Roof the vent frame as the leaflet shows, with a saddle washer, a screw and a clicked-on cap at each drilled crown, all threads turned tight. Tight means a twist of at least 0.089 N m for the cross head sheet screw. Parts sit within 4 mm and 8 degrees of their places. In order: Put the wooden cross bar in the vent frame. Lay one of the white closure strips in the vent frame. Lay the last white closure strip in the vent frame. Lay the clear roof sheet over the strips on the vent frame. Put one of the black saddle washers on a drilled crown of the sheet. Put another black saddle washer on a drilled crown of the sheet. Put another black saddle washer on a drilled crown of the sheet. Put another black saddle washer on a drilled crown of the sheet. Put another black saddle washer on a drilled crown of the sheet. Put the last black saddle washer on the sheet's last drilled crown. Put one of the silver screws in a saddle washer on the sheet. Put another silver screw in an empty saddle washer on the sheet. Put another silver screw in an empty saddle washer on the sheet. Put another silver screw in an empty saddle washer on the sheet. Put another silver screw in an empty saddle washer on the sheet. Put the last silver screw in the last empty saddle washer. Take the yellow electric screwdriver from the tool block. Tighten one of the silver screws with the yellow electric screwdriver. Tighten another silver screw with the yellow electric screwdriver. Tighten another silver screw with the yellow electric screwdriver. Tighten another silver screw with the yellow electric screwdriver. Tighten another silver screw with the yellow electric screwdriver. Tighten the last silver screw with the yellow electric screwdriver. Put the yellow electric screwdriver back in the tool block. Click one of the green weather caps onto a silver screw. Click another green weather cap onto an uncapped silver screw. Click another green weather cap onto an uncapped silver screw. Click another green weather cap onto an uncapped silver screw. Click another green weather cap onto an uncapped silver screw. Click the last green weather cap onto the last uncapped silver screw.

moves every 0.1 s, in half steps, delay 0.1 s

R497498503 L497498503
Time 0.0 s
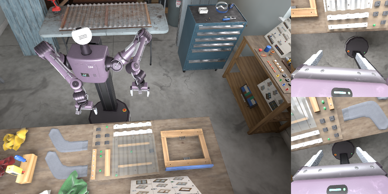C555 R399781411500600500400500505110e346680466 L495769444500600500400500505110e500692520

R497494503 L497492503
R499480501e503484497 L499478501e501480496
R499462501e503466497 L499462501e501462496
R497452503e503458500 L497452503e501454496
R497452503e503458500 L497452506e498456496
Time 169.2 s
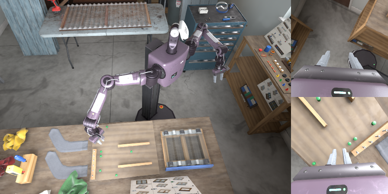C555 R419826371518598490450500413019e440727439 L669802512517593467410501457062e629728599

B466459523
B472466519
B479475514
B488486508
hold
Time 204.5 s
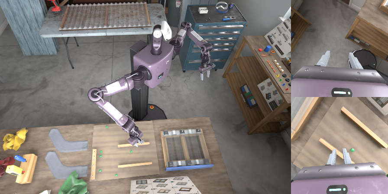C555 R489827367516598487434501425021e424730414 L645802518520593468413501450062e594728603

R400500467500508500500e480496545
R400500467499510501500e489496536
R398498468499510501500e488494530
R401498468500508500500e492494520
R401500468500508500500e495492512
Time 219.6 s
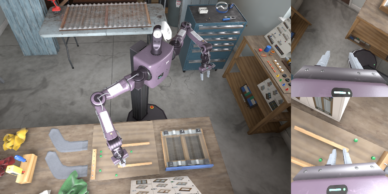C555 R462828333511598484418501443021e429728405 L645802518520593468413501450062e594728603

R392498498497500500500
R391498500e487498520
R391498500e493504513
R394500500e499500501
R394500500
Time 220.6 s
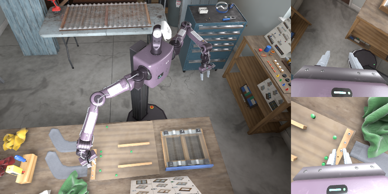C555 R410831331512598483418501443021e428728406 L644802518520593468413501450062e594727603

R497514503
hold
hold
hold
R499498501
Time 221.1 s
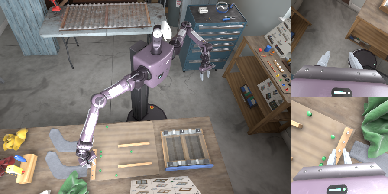C555 R409834331512598483418500443021e430729405 L645802518520593468413501450062e594727603

hold
R500502503
R499508504
R499512504
R500512503
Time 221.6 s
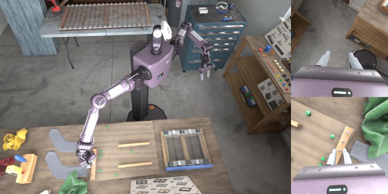C555 R409835331512598483418500443021e430729404 L645802518520593468413501450062e594727603

R500512503
R499512504
R500508503
hold
hold
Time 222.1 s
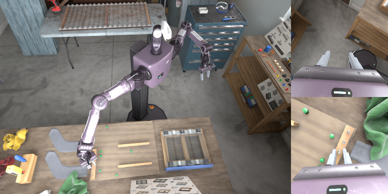C555 R409839331512598483418500443021e431731403 L645802518520593468413501450062e594727603

R499498501500500500479
hold
hold
hold
hold
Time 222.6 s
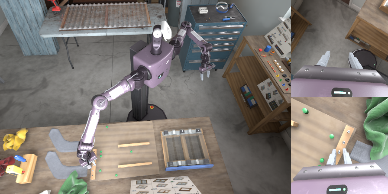C555 R409839331512598483418500443014e431731403 L645802518520593468413501450062e594727603

hold
hold
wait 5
R502496504
hold
hold
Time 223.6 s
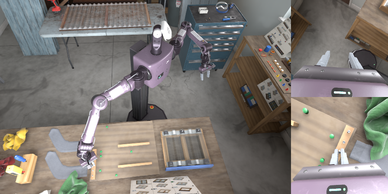C555 R409838331512598483418500443008e431731403 L645802518520593468413501450062e594727603

hold
R500486503
R500472503
R500456506
R503446506
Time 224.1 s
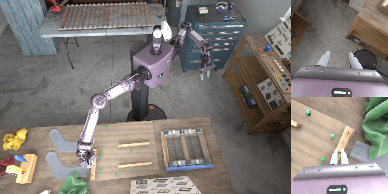C555 R409835331512598483418500443008e430730404 L644802518520593468413501450062e594727603

R517436511
R536434520500496500500
R562454533500492500500
R585482541500490500500
R595498545500490500500e478500548
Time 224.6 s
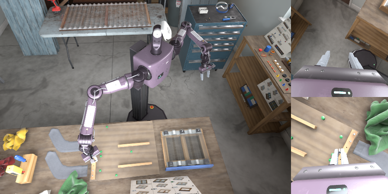C555 R419821336512598483420500440008e424722414 L644802518520593468413501450062e594727603

R597500546500490497500
R597498546500490497500
R595498547501490499500
R594500546500490500500
R594500546500490500500e496504510
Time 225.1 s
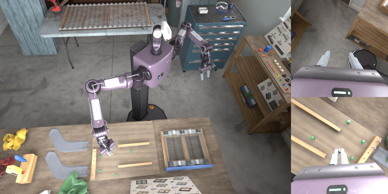C555 R448821350514598484427499432008e419722425 L645802518520593468413501450062e594728603

R594498546501490499500e497512506
R594500546501490499500
R594500546500490500500
R594498546500488500500
R595498545501488499500
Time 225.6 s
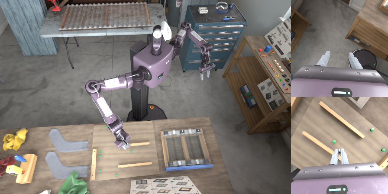C555 R474821362515598486434500425008e420723423 L645802518520593468413501450062e594728603

R595498545501490499500
R594500546500490500500e515516460
R594500546499490499500
R592498545499490499500
R592500545501490499500
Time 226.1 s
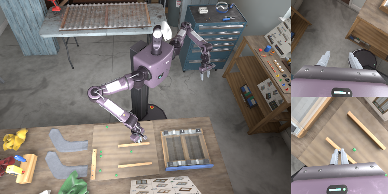C555 R498821373517598487440500420008e424726414 L645802518520593468413501450062e594728603

R594500546501490499500
R594498546500490500500
R594498546500488500500
R594498546500488500500
R592500545500490500500e598510424
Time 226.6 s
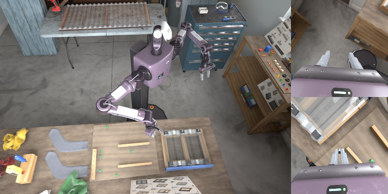C555 R527821387518598489450500413008e444730390 L645802518520593468413501450062e594728603

R592500545500490500500
R585498541500490500500
R574500538501492499500
R552502526
R526506516500496500500
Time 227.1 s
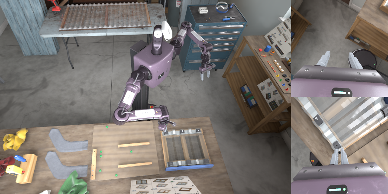C555 R548821396519598491456500410008e466732378 L645802518520593468413501450062e594727603

R509504505
hold
R497500500
hold
hold
hold
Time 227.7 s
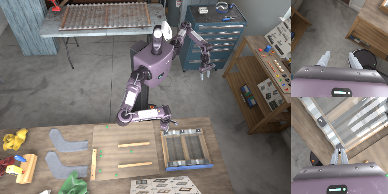C555 R550822398519598491458500409008e471733377 L645802518520593468413501450062e594727603

R496500499
hold
R496500499
hold
hold
hold
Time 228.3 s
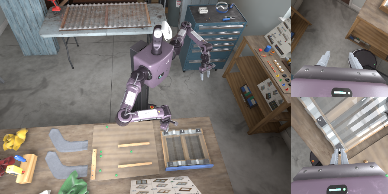C555 R550822397519598491458500409008e471733377 L645802518520593468413501450062e594727603

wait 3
R500506500499500501500
R500512500499500504500
R500514500500500506500
R500514500
R499512501
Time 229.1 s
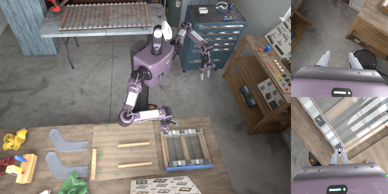C555 R550825397516598491458499409008e474734376 L645802518520593468413501450062e594727603

R497508500
R497508500
R497508500
hold
hold
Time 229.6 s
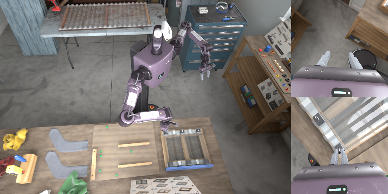C555 R550828397516598491458499409008e475735376 L645802518520593468413501450062e594727603

hold
R499502501
R499504501
R499506501
R499508501
hold
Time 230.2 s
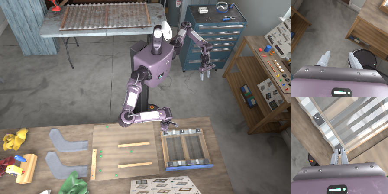C555 R550829397516598491458499409008e475735376 L645802518520593468413501450062e594727603

hold
hold
R497506500
R499514499
R497518500
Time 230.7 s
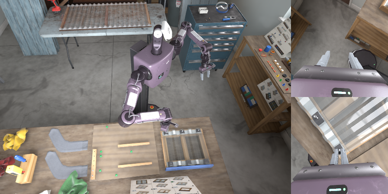C555 R550830397516598491458499409008e475736376 L645802518520593468413501450062e594727603

R497516500e511498500
R497512500e508498500
R500508500
R499506501
hold
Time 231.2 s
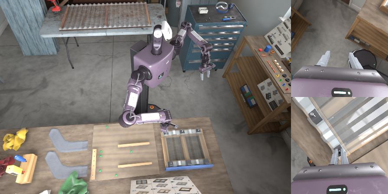C555 R550834397516598491458498409008e476736376 L645802518520593468413501450062e594727603

hold
R499502501500500500510
hold
hold
hold
hold
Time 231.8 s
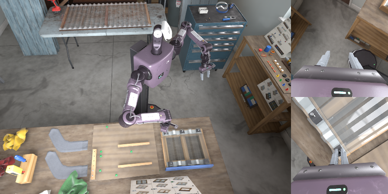C555 R550834397516598491457498409017e477736376 L645802518520593468413501450062e594727603

R497500500
hold
hold
hold
R499486501
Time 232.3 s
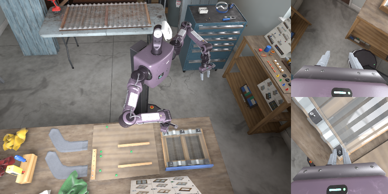C555 R550834397516598491458498409018e476736376 L645802518520593468413501450062e594727603

R494472497500502500503
R473466485500508500500
R444470472500516500500
R421482459500524500500
R406494451500530500500
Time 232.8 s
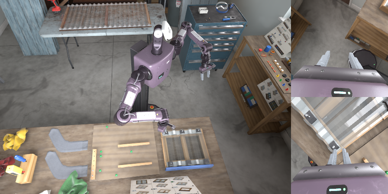C555 R542827393515598490450498414019e468734378 L645802518519593468413501450062e594727603

R400500449500532500500
R403500448499530499500
R405500450499530499500
R402500450500532500500
R400500449500532500500e434486565
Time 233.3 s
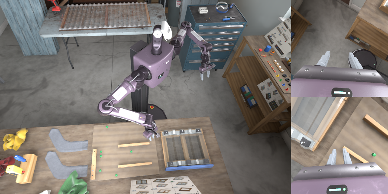C555 R513827377511598485425499434021e438728395 L645802518520593468413501450062e594727603

R402500447499530499500e443490564
R403498448499530499500e453490560
R402498450499532501500e465490549
R403500451499532501500e472492545
R402500450500532500500e476498541
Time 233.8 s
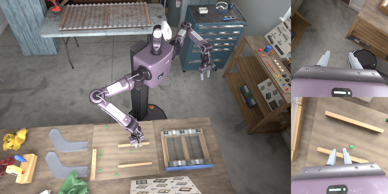C555 R486827363506598482409498459021e426725411 L645802518520593468413501450062e594728603

R403498448499530499500
R402498450499530499500
R402500450500532500500
R402500450499532501500
R403498451499530501500e496506507
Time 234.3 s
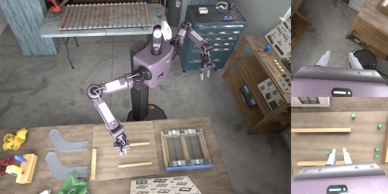C555 R462827350502598480401499485021e423724416 L645802518520593468413501450062e594728603

R403498451499530499500
R403498451499532499500
R401498451499532501500
R403498451499530501500
R403498451500530500500
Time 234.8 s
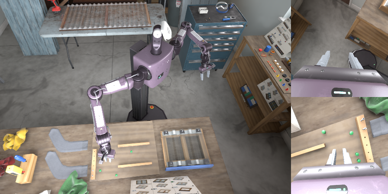C555 R435827336496598480401499515021e423725415 L645802518520593468413501450062e594728603

R403498451499530499500
R406502454497530500500
R422510463499526501500
R444520472499520501500
R468524484
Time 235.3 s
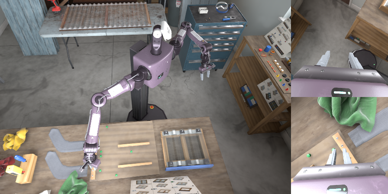C555 R411830323492598482409500542021e432728401 L644802518520593468413501450062e594728603

R486522495499504501500
R496514502
hold
hold
hold
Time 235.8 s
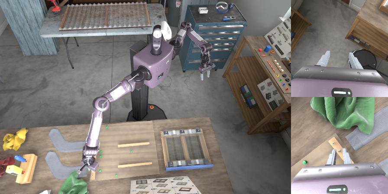C555 R409834322491598481410500543021e435729399 L644802518520593468413501450062e594728603

hold
hold
R502498504
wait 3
R502502504
R502508504
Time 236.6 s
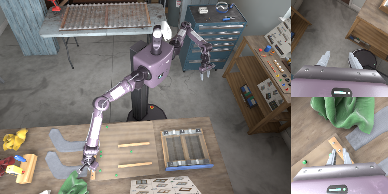C555 R409834322491598481410500543021e434729399 L644802518520593468413501450062e594728603

R502512504
R499514504
R499514504
R500510503
R501504501
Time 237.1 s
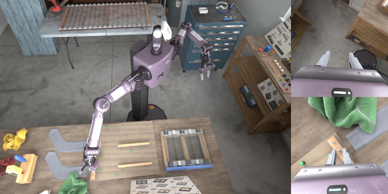C555 R409838323491598481410500543021e435730398 L645802518520593468413501450062e594728603

hold
hold
R499498504500500500479
hold
hold
hold
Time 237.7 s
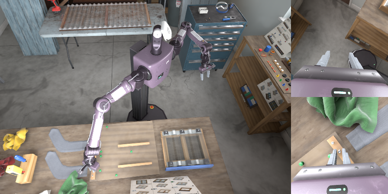C555 R409839323491598481410500543008e436730397 L644802518520593468413501450062e594728603

hold
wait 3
R500484500
R500470500
R500456503
R503446506
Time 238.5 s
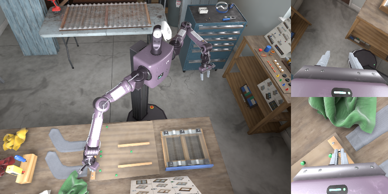C555 R409836322491598481410500543008e435729399 L645802518520593468413501450062e594728603

R519436506500496500500
R541434506500492500500
R571456506500488500500
R595484509500484500500
R605498510500482500500
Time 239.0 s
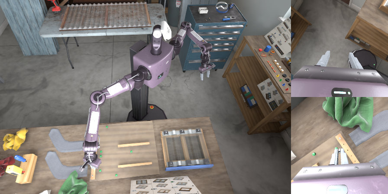C555 R421821324492598480407500537008e428726406 L644802518520593468413501450062e594728603

R606500509501482499500
R607500512501482499500
R605498513499482499500
R604498512499484499500
R605498510501484499500
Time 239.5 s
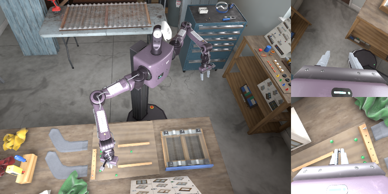C555 R447821326495598479402500522008e429725405 L645802518520593468413501450062e594728603

R606498509501482499500
R605500510500482500500
R605498510500482500500
R605498510500482500500
R604498512500482500500
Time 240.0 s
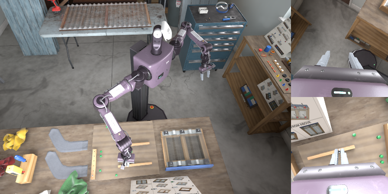C555 R479821328499598479400500504008e438727395 L645802518520593468413501450062e594728603

R604498512500482500500
R605498510500482500500
R605498510500482500500
R604498509499482499500
R602498510499482499500e562508462
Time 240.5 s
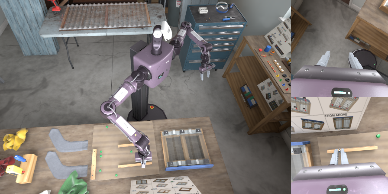C555 R509821331502598479401500486008e451730385 L645802518520593468413501450062e594728603

R604498512501482499500e569504463
R605498510500484500500e575504466
R604498512500484500500e580508470
R604498512499482499500e584506474
R604498509499482499500
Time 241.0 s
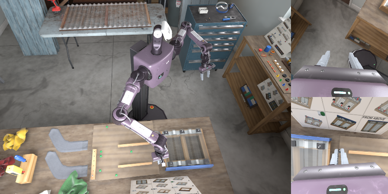C555 R538821333506598480404500470008e472732376 L645802518520593468413501450062e594727603

R604498509499482499500
R602498510500482500500
R602498510500482500500
R604498512499482499500
R602498510499482499500
